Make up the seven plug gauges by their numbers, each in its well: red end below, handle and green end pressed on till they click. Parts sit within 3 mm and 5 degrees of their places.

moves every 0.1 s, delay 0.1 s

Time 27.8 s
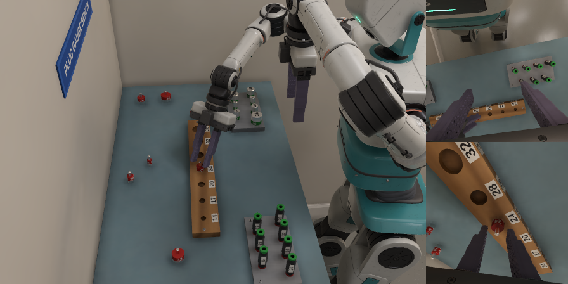C540 R487736505472588462582501442034e547662592 L544662472504600500503500400088e558607400

R483476527498510501500 L473520516501483495460e486504516
R478480536498513502500 L473521516502483495476e485508514
R474486542498514502500 L473521515502483495500e485510512
R472492544498514502500 L473522513502483495500e485511511
R472496545498514502500 L473523513503483496500e485512509
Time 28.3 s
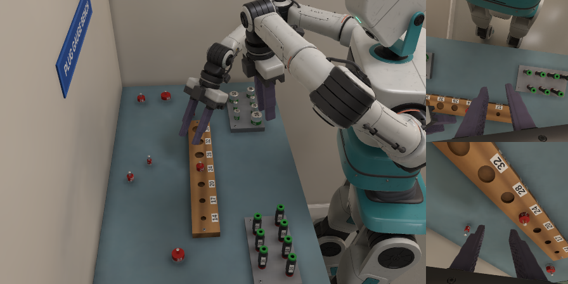C540 R477724521463586466569500427045e552657600 L529673482514599505536500407032e549611409

R473499545499514502500 L473523514503483496500e486513508
R473501545499514503500 L473523513503483496500e487513508
R473503545499514503500 L473523513504483496500e488514507
R473504546499514503500 L473523513504483496500
R473505545499514503500 L473523513504482496500
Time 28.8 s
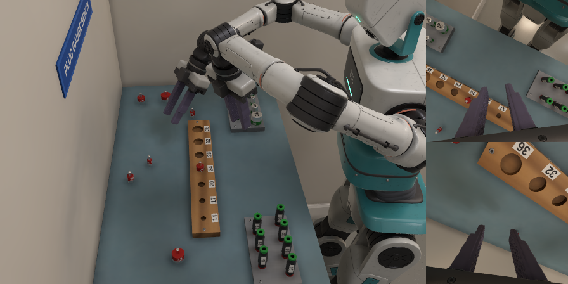C540 R462724546451583474547500412045e556658606 L514686489520597516564500423032e541618415

R473505546499514503500 L472523513505482497500
R473505546499514503500 L471523512505483498500
R473507545500514503500 L471523512505483498500
R473507545500514503500 L471522513505483498500
R474507545500514503500 L471522513505483498500
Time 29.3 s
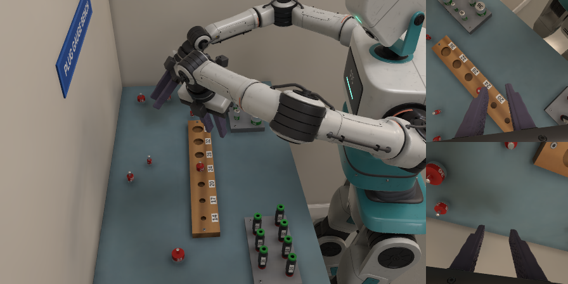C540 R447727572442580487522500402045e556662606 L499699496519593531586500449032e534628418

R475507545500513503500 L470522512506482498500e493514507
R476507542500513503500 L470522512506482499500e494515505
R479506536500512503500 L470522512506483500500e493518505
R484505527501509503500 L469522512506483500500
R489503518501506502500 L468521512506483500500
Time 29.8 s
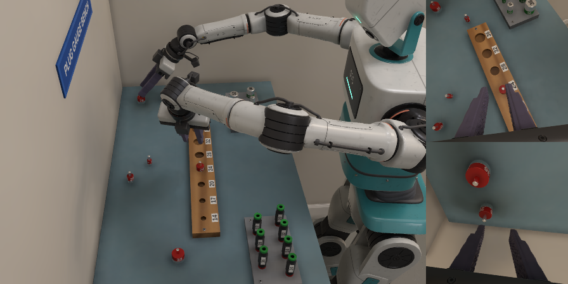C540 R434731596437577502497500400045e551667598 L482712504509588546598500480032e530638422

R493501510 L468521513506483500500
R497500504 L468520512506482501500
L468519512505482501500
R500500500500501500500 L467519512505483501500
L466518512506483502500
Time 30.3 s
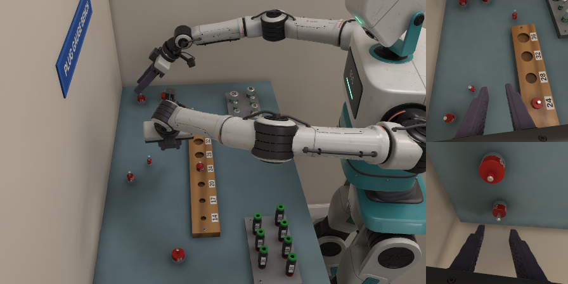C540 R431731601436576506492500400045e548669594 L464723511493583556599499514032e527649428

L467516512505484503500
L472512510504486503500
L480508508503490502500
L488504505502494501500
L495501502
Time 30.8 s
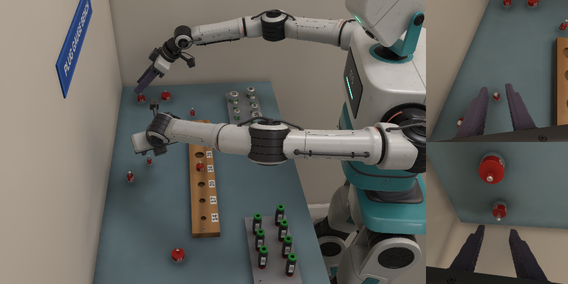C540 R431732601436576506491500400045e548669594 L449731517475577558592500540032e526659437

hold
hold
L500508501
L500516502
L501520502
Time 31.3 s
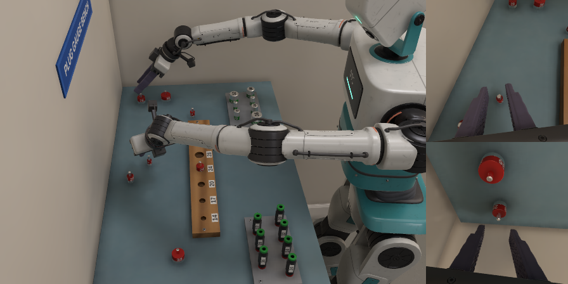C540 R431732601436576506491500400045e548668594 L447734517474577558591500542032e526661439

L500520500
L500516500
L500510500
L500505500
hold
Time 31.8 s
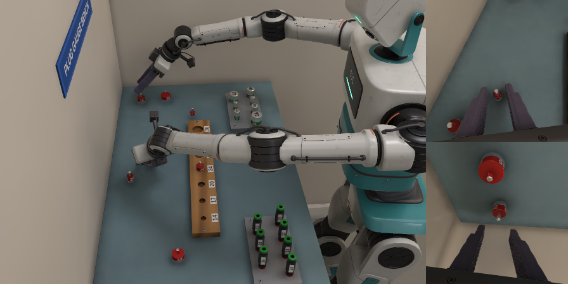C540 R431732601436576506491500400045e548669594 L447743518474577559591500542032e527668441

hold
L500500500500500500468
hold
hold
hold
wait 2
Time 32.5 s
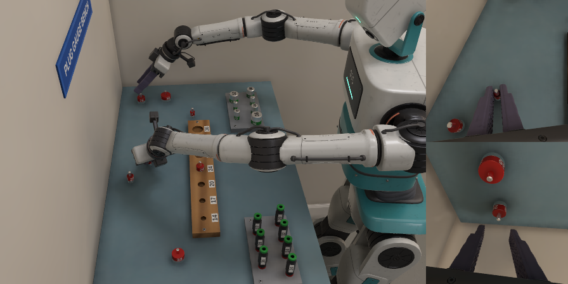C540 R431732601436576506491500400045e548669594 L447743518473577559591500542012e527668441

L500499500
L500496500
L501492499
L506489492
L512488483e498473470
L520487471
